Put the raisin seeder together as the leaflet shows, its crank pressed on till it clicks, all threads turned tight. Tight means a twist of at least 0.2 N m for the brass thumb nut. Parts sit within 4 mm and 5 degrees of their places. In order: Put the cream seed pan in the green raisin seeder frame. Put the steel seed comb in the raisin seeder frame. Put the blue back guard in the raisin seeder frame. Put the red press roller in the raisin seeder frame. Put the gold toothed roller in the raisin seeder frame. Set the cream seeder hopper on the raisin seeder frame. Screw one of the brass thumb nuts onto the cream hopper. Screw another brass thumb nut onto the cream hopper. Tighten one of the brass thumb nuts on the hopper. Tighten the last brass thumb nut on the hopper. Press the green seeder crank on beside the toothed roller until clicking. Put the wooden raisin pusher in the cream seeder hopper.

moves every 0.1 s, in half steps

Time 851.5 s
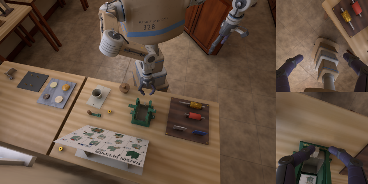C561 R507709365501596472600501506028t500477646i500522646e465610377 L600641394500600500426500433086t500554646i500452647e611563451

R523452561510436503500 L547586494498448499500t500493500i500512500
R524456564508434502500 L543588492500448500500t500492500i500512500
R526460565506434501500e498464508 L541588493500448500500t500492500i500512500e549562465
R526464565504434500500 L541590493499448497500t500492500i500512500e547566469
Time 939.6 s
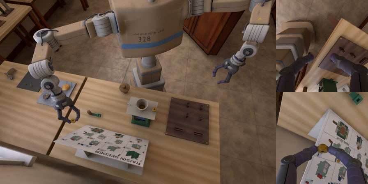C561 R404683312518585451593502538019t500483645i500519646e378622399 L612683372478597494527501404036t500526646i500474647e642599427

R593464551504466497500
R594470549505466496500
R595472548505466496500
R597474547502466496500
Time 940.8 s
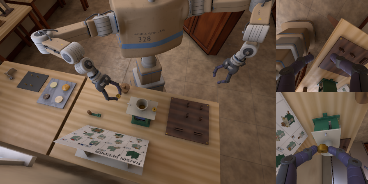C561 R467671341553581476543498590019t500483645i500519646e382615389 L613683372478597494527500404036t500526646i500474647e642599427

R601490535494470490500e535478449
R606492536494474490500e546476441
R603492532495480493500
R604494530497488496500
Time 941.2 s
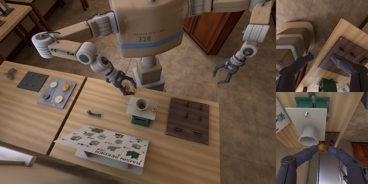C561 R489670349561577483527500596019t500483645i500519646e392609377 L613683372478597494527500404036t500526646i500474647e642599427

R607494529499492497500
R607496525
R605498521e604472436
R604500514e612476446
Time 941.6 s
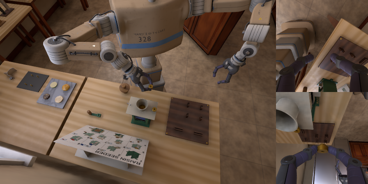C561 R512670354562577484524500597019t500483645i500519646e413603362 L613683372478597494527500404036t500526646i500474647e643599427

R602502506e611486456
R591506496e598498467
R575506484e576506478
R551504482e551510487
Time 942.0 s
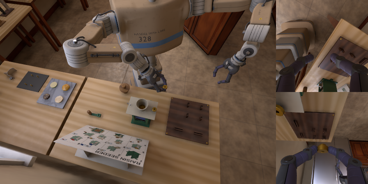C561 R531671352562577484524500597019t500483645i500519646e434601355 L613683372478597494527500404036t500526646i500474647e643599427

R529504484e527510492
R512500491
R501498498
hold
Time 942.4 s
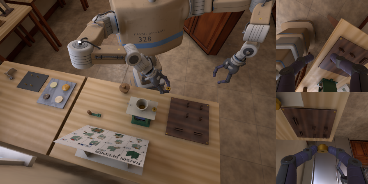C561 R534672351562577484525500597019t500483645i500519646e439602354 L613683372478597494527500404036t500526646i500474647e643599428

hold
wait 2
R496498500
R493500501
hold
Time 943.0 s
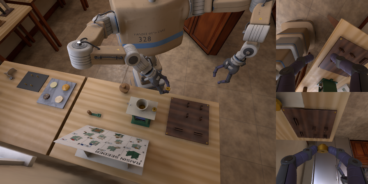C561 R534673351562577484525500597019t500483645i500519646e438602354 L613683372478597494527500404036t500526646i500474647e643599428

hold
hold
B501500496
B503499485
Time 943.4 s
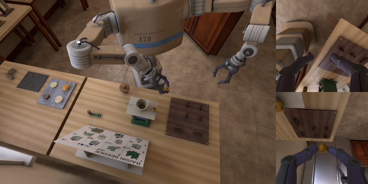C561 R533672350562577483526500597019t500483645i500519646e438602354 L612683371478597494526500403036t500526646i500474647e643599427

B506498470
B509497456
B512497445
B513496436
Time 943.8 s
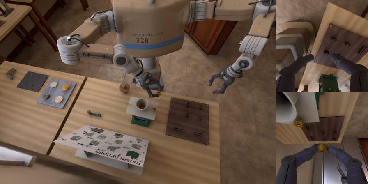C561 R518673344559577475539500592019t500483645i500519646e426603360 L600683353477597498512501401036t500526646i500474647e639599407

B514495430
B515495428
B515496428
B514496431
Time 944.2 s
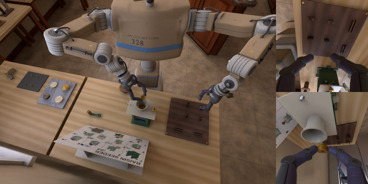C561 R496673338552577463558500581019t500483645i500519646e409602374 L577683330478597503490501400036t500526646i500474647e627599375

B512496439
R498496504 B510496450
B508497463
B505499475
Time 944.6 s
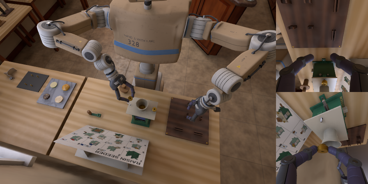C561 R480672337547577456569500573019t500483645i500519646e399602386 L560683318478597506477501403036t500526646i500474647e614599353

hold
hold
hold
hold
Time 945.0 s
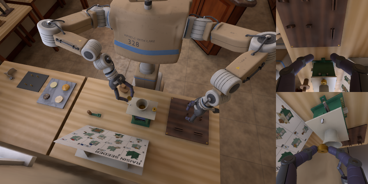C561 R480672338546577456569500572019t500483645i500519646e398602388 L559683318478597506476500403036t500526646i500474647e612599351

hold
R496506503 L485498506501494498500i500501500
R498516504 L474496511500486496500t500496499i500507498
R496530503 L452496517502476492500t500501500i500501500
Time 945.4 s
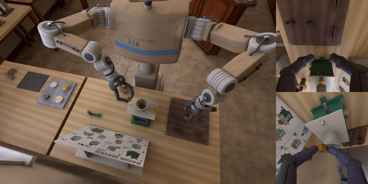C561 R480675337546577456569500572019t500483645i500519646e398604387 L556683318480598505483501401031t500525645i500477646e611599350

R495540504 L431498521504466489500t500500501
R494546503498502499500 L413500525504456484500t500501501i500497501
R496544503 L403498526502450483500
R496534503 L399500529502448485500
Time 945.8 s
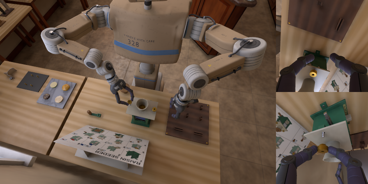C561 R479685337546577455570500572019t500483645i500519646e397612386 L536683323490599503517504402034t500526646i500475647e594597343

R500522504 L401500530501446487500e382494485
R500508504 L414500528500452488500
L422498525500458488500e398498503
R501498503 L444500519499470493500e422494509
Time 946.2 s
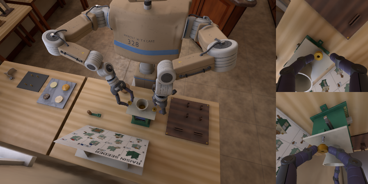C561 R479688338546576455570500572019t500483645i500519646e397614385 L518684327499600501549501413034t500526646i500475647e570596341

L467500509497480496500e451492510
L488498505
L499496502500498500500
L504498502
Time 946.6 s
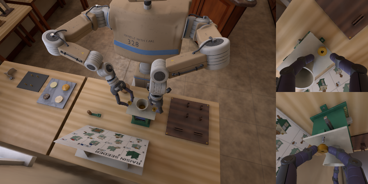C561 R479688338546576455570500572019t500483645i500519646e397614385 L515684328500600500554500416034t500526646i500475647e564595343

hold
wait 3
R504496502
hold
hold
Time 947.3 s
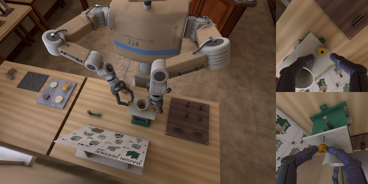C561 R479688337546576455570500572019t500483645i500519646e397614385 L515684328500600500554500416034t500526646i500475647e564595343

hold
R501500503
R501502503t500514495i500477490
R501506503
R501512503502500501500
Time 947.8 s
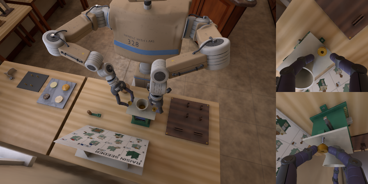C561 R479689338546576455570500572019t500483645i500519646e397615385 L515684328500600500554500416034t500526646i500475647e564595343

R501514503
R501512503
R501508503
R501506503
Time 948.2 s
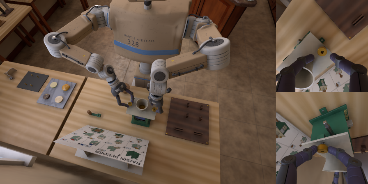C561 R479692338546577456570500572020t500483646i500519646e397617385 L515684328500600500554500416034t500526646i500475647e564595343

hold
hold
Rt500511496i500483494 L501502503t500498500i500501500
R501500503t500504499i500494498 L502506501t500495499i500507499
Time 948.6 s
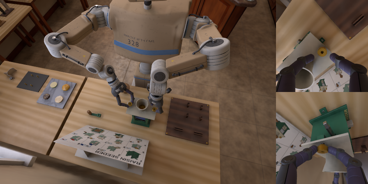C561 R479692338546577455570500572020t500483646i500519646e397617385 L515684328500600500554500416033t500525646i500476647e564595342

Rt500499500i500501500 L504514502t500499500i500501500
Rt500497500i500503500 L503520504
R501500503500494504500t500497500 L503524504
R502498501501488507500 L504522502
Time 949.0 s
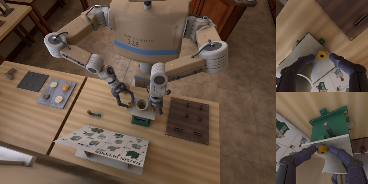C561 R479693338546578457568501574026t500480646i500522646e398617385 L516689328500600500554500416031t500524646i500477646e564598341

R502494501500480512500i500501500e513476493 L503516504
R502494501501474514500t500497500 L501510503
R504496502502470517500
R503496499503468520500i500501501
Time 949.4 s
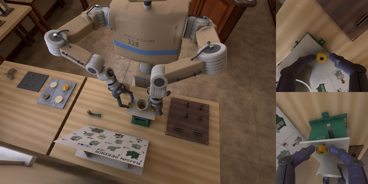C561 R479692338544583466551507586029t500477646i500523646e401613383 L516692328500600500554500416031t500524646i500477646e564600341

R503494499503468520500
R503494499504468518500
R502496501502470517500
R504496502501470519500 L501498503
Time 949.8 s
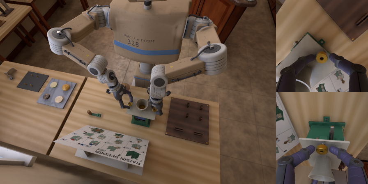C561 R479692338539589478529511595030t500476646i500524647e408608380 L516692328500600500554500416031t500524646i500477646e564600341

R504496502503468520500
R503496499503468520500
R503496499501468519500
R504496502501468519500
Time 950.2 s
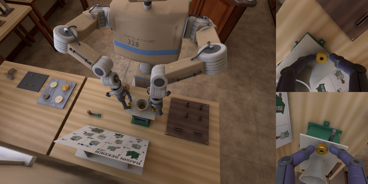C561 R479692337530595487503512599030t500476646i500524647e417603378 L516692328500600500554500416031t500524646i500477646e564600341

R504496502502470517500
R502496501504470518500
R502496501503468520500
R504496502501470519500
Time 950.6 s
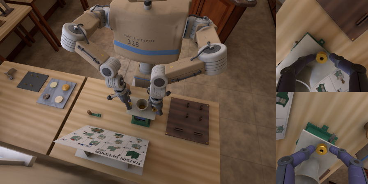C561 R480692337519598495478509597030t500476646i500524647e427600376 L516692328500600500554500416031t500524646i500477646e564600341

R504496502501470519500
R504496502501468519500
R502496501501468519500
R502496501502470517500
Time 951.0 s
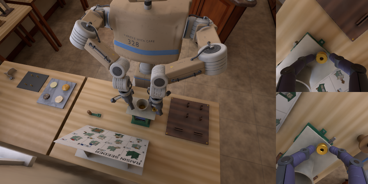C561 R480691337506600499455504589030t500476646i500524647e440597376 L516692328500600500554500416031t500524646i500477646e564600341

R501498503501478514500
R501498503501484510500
R501498503500492504500
hold
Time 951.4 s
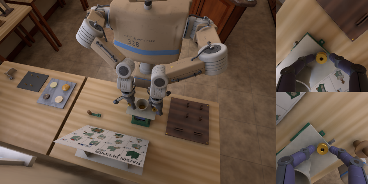C561 R480691337500600500446500584030t500476646i500524647e446596376 L516692328500600500554500416031t500524646i500477646e564600341

hold
R498496504500500500500
hold
hold
L498498504
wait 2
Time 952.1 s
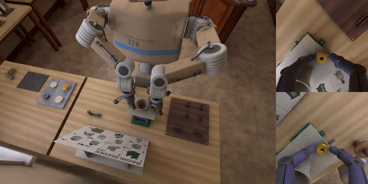C561 R480691337500600500446500584030t500476646i500524647e446596376 L516692328500600500554500416031t500524646i500477646e564600341

hold
R500500504t500505500i500495500 Lt500495500i500505500
R500500504500498500500 L500496504500498500500
Ri500495500e496514495 Lt500495500
R498498504500506500500i500496499 L498498504499506502500t500497499i500503499
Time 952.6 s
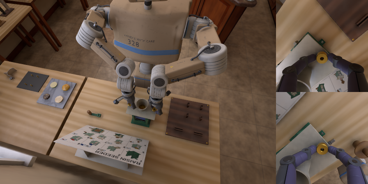C561 R480692337500600500446500584023t500480646i500520647e446597376 L516692328500600500554500416023t500520646i500480647e564600341

R498498504500544500500t500509497i500486495 L498498504499544502500t500491496i500513495
R498498504500586500500t500516494i500477490 L500496504498586499500t500484493i500523490
R498498504500606500500t500518492i500474488 L498496504498606499500t500481492i500527488
R500496504500610500500 L498496504500610500500e487478511
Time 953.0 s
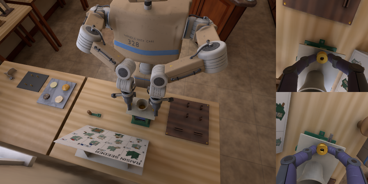C561 R480692337500600500505500600019t500482646i500518646e444601374 L515692328500600500495500400019t500518645i500483646e563598342

R500496504499608502500t500517493i500476490 L499496502500608500500t500481492
R499498506500610500500t500516493i500477490e500516496 L499496502500612500500
R499498506500610500500t500516494e503504499 L500496504499610502500
R499496506500604500500t500512496i500483494 L500496504499604502500t500486495i500520492
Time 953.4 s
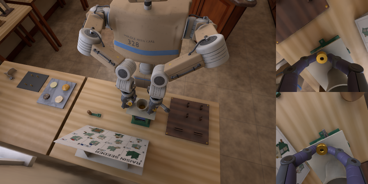C561 R480692337500600500577500564019t500481646i500517646e443604374 L516692328500600500423500436019t500518645i500482646e561593344

R500496504500564500500t500504499i500494499 L500496504500564500500t500495499i500507498
R500498504500516500500t500499500i500501500 L498496504500516500500t500501500i500499500
R499498506500458500500t500497500i500503500e508490502 L498496504500458500500t500503500i500497500
R499498506500414500500i500503499 L501498503500414500500
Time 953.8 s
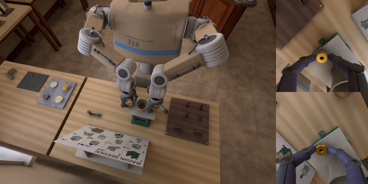C561 R480692337499600500574500567024t500478646i500519646e444604374 L515692328500600500426500433025t500521646i500480646e561592345

R500498504500394500500 L501498503500394500500i500499500
R499498502500392500500i500502500 L501498503500392500500e502518492
R499496502500390500500t500500499 L499498502501390498500i500499500
R498496504500392500500 L498498504501390498500t500501500
